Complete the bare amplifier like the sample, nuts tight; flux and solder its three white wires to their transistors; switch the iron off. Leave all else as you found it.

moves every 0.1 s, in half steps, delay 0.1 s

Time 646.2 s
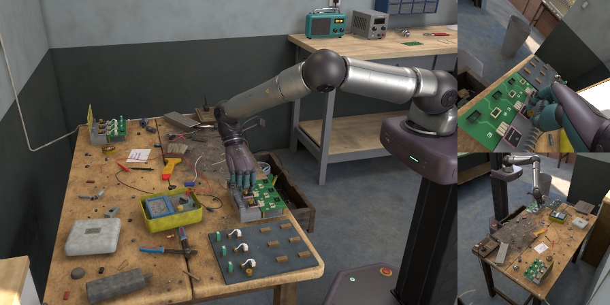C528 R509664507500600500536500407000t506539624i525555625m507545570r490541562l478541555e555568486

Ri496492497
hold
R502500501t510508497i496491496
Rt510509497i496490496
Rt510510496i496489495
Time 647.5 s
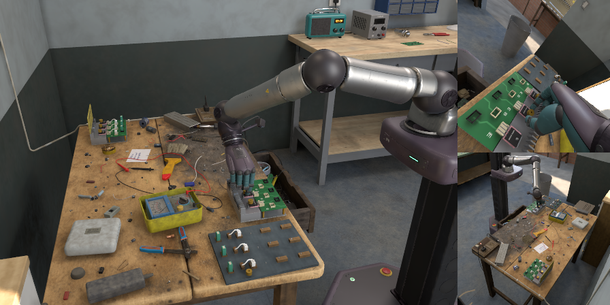C528 R509665507500600500536500407008t516531624i515562626m507545570r490541562l478541555e555568486

Rt488505500i511496500
Rt491506499i508494499
Rt498508499i502493499
Rt506510499i497490498
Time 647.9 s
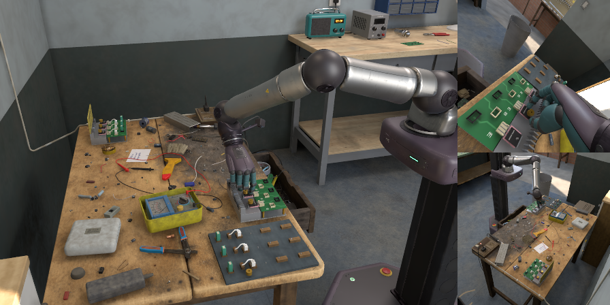C528 R509665507500600500536500407003t504534624i527559626m507545570r490541562l478541555e555568486

Rt509512498i494488496
Rt510507499i495491497
hold
Rt510507498i497491497
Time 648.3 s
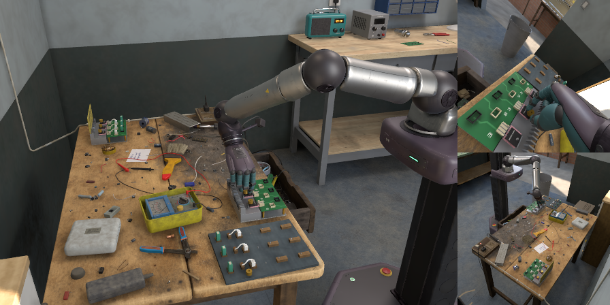C528 R509665507500600500536500407000t506539624i524555626m507545570r490541562l478541555e555568486

Rt510508497i497491496
Rt510509497i496490496
Rt510510496i496489495
Rt510511496
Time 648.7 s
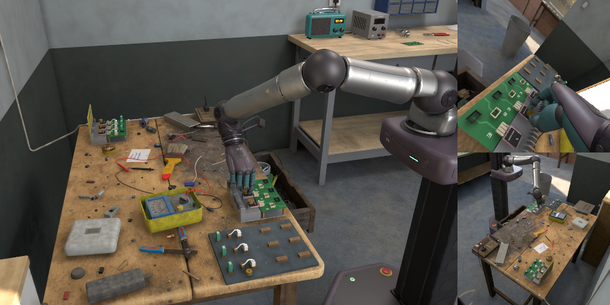C528 R509665507500600500536500407000t510537624i520558626m507545570r490541562l478541555e555568486

Ri498488495
hold
Rt503499500i499500500
Rt502496500i500503500
